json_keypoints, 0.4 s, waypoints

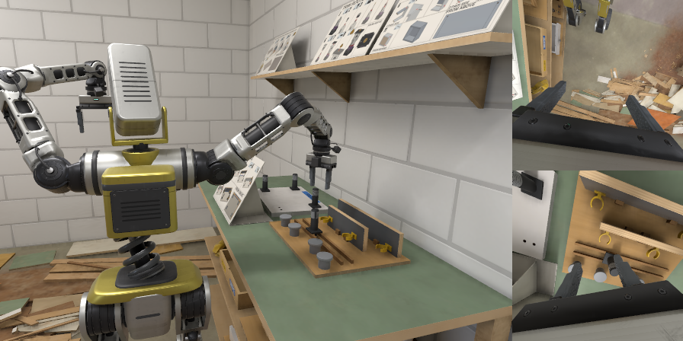R 190 -650 1031, 1 0 -100, -86 -51 0, 58. L 373 153 1246, 0 0 -100, 0 100 0, 110. Base. Camera -952 -53 1371, 94 -27 -22, -28 -96 1
{"right": {"points": [189.1, -649.6, 1151.2, 223.6, -630.0, 1031.4, 156.0, -669.6, 1031.0]}, "left": {"points": [373.3, 153.1, 1365.9, 373.1, 218.1, 1245.8, 373.3, 88.1, 1245.9]}, "base": [0.0, 0.0, 0.000]}

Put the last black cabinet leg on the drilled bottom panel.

{"right": {"points": [127.1, -603.7, 1124.9, 166.1, -602.9, 1004.8, 87.7, -604.5, 1005.0]}, "left": {"points": [373.4, 153.3, 1365.9, 373.3, 218.1, 1245.8, 373.5, 88.1, 1245.9]}}
